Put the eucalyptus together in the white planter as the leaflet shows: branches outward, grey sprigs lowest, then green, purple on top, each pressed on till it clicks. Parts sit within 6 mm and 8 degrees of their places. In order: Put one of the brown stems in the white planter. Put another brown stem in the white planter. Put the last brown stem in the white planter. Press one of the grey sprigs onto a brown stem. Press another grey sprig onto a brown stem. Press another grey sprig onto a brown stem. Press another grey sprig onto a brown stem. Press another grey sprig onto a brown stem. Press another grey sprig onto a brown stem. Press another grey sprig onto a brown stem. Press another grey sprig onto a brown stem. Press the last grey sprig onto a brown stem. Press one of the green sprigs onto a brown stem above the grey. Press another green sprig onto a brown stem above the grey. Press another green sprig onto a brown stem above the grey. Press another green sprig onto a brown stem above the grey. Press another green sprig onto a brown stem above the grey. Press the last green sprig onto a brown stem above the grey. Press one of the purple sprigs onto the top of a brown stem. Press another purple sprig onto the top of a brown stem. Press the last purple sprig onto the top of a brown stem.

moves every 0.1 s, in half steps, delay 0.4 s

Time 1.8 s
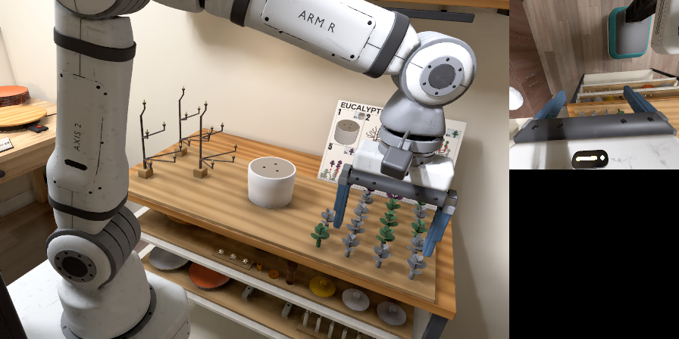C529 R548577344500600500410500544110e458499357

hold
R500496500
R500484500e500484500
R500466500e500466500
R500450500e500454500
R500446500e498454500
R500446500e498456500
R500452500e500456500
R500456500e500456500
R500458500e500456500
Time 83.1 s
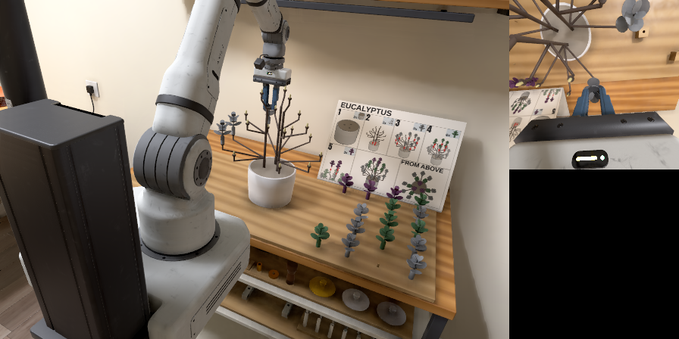C529 R517590520500600499410500544019e488491441

R500512500
R500514498
R500518498
R501522498
R500500500500500500500
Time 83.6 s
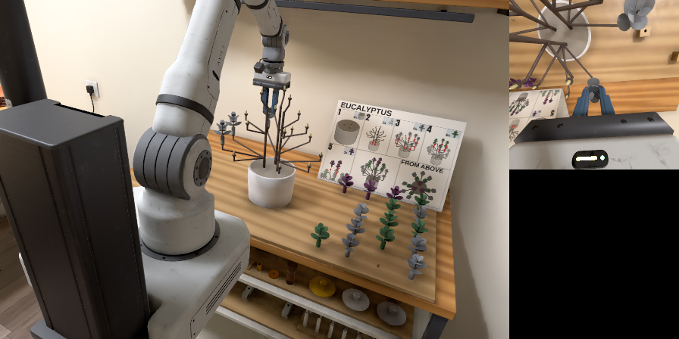C529 R517592520500600500410500544019e489492442

R501498498
R501500498500500500500
hold
R500502500
hold
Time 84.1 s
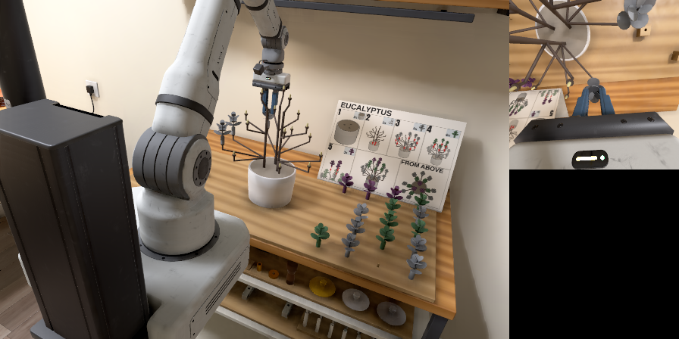C529 R517593520500600500410500544019e488492442

R500502500500500500510
R501502498498500500500
hold
hold
hold
hold
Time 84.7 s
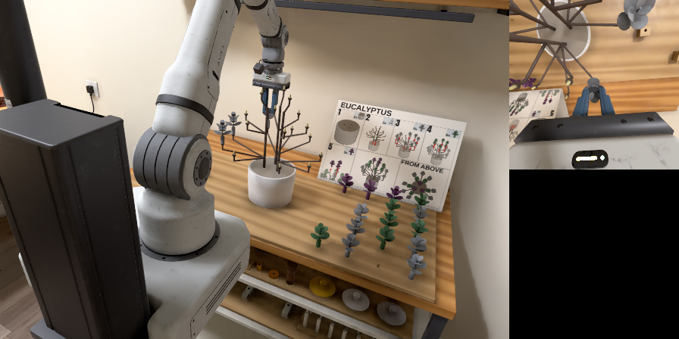C529 R517592520500600499410501544029e489492442

R500478498
R501456498
R505446497
R514454488500498500500
R537466476
R561474462500496500500
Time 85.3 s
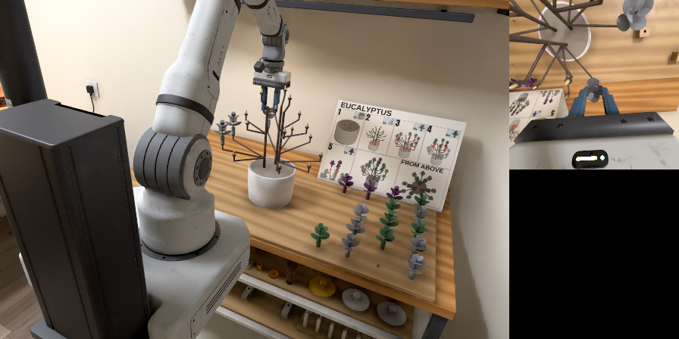C529 R517587520500600499410500544029e488491440

R578478448500494500500
R586480438500494500500
R587484429500494500500
R586490423500494500500
R581504420500494500500
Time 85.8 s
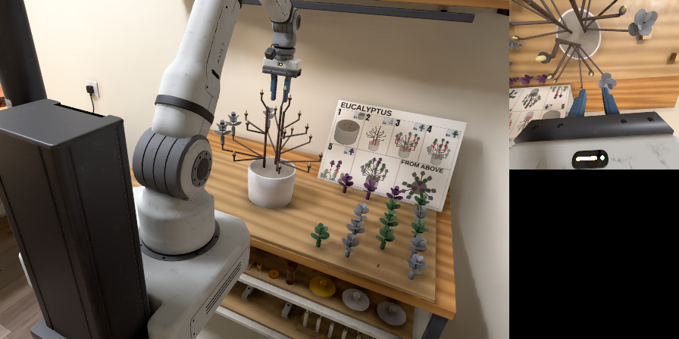C529 R528580513500600499409500541029e491488434

R574514418500494498500
R566530416498492499500
R559542415498492499500
R553554415498494500500
R547560416500494500500
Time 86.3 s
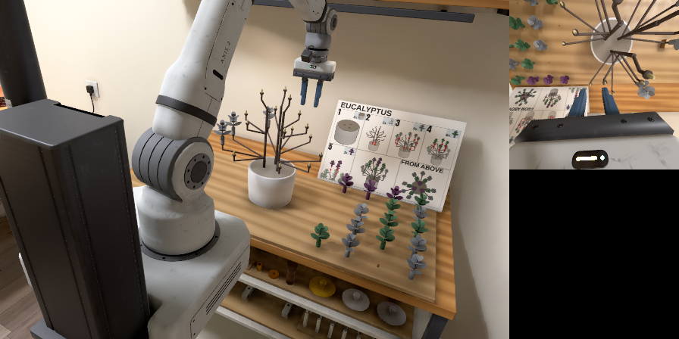C529 R551580492500600500407500536029e498485425

R539566416500494500500
R533568416500494498500
R526570415500496498500
R524568414500496500500
R519568411500494500500
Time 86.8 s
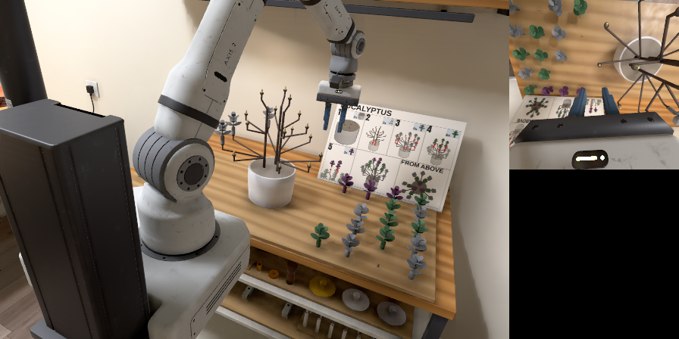C529 R562593473499600499405500531029e505485419

R516566407500494500500
R510566407498494499500
R506562406498494499500
R501560405
R498558402500496500500
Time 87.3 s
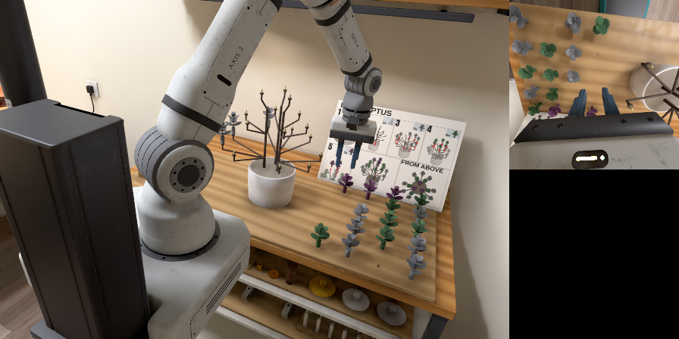C529 R569610451500600500403500526029e512487414

R495552404500494500500
R493546413
R492536434498496500500
R493528454
R497514478
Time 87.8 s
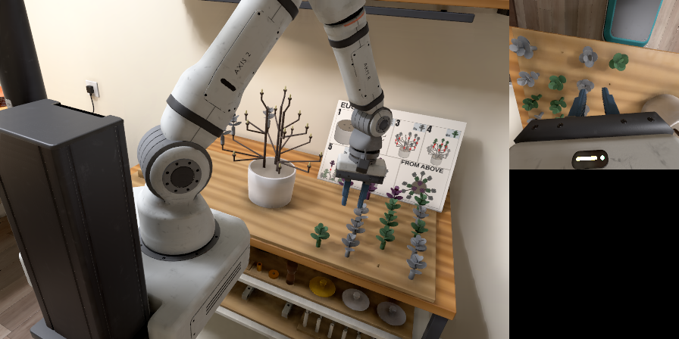C529 R569625427500600499402500522029e521490407

R498506490
R500500498
hold
hold
R500508502
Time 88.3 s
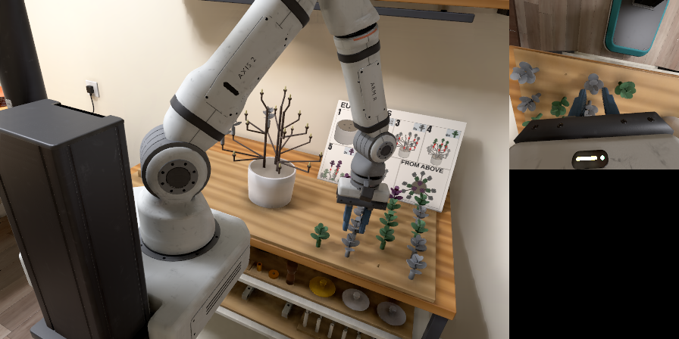C529 R568631417499600499402500520029e525491403

R500518502
R500530500
R502532500
R500528500
R500520500
R500512500
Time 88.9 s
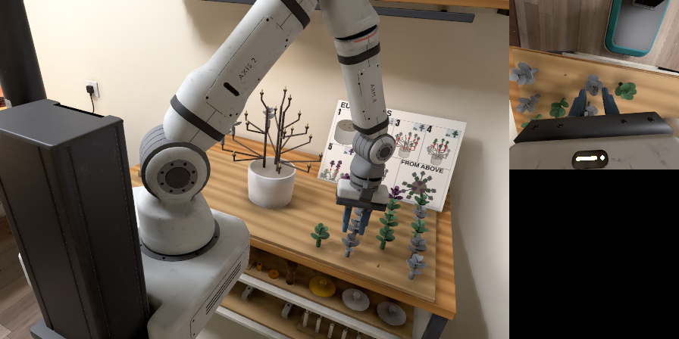C529 R568634417499600499402500520029e527493404

R500506500
R500502500
hold
R500500500500500500471
hold
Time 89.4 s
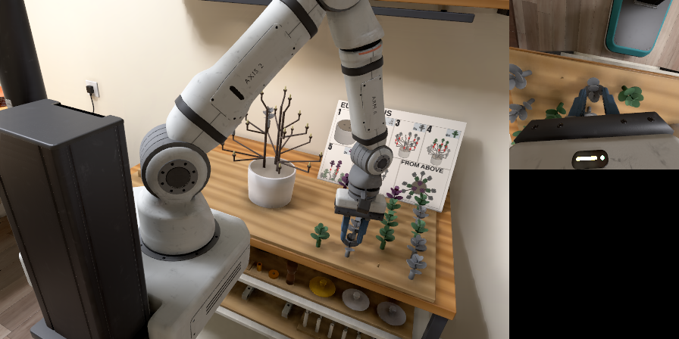C529 R568639417499600499402500520029e530496405

hold
hold
hold
hold
hold
hold
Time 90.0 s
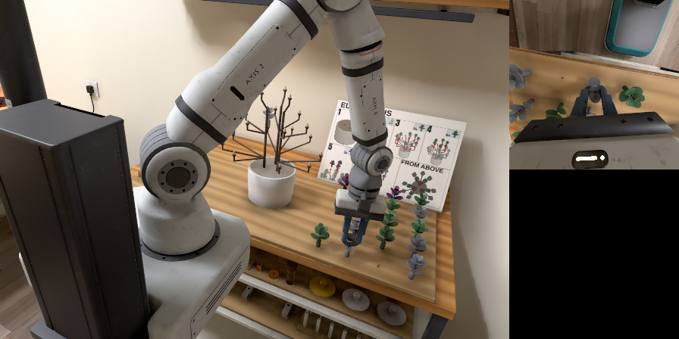C529 R568639417499600499402500520020e530496405

R500488500
R498472500
R490446500502504500500
R480426503500508500500
R463412509500516500500
R444410516500522500500
R427416522500530500500
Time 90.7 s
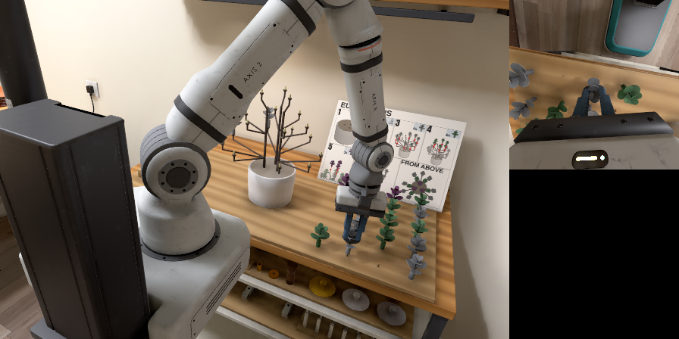C529 R568634417500600499402500521019e526493404

R419424524500534500500
R414432527500536502500
R413438532500538502500
R414446536500538502500
R415452540500538502500
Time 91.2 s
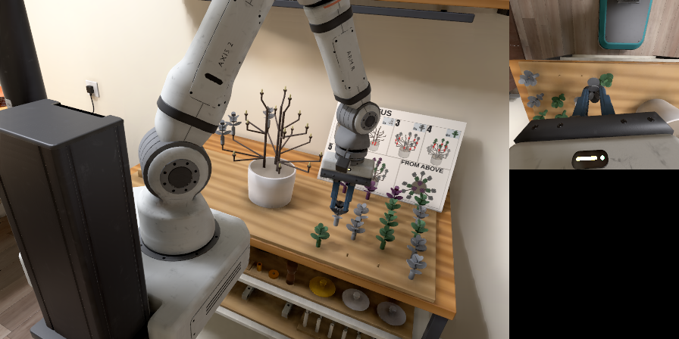C529 R553613421501600499409501541019e502479400

R418458543500538502500
R419460547500538502500
R421464548500540502500
R424466550502540501500
R425470554502538501500
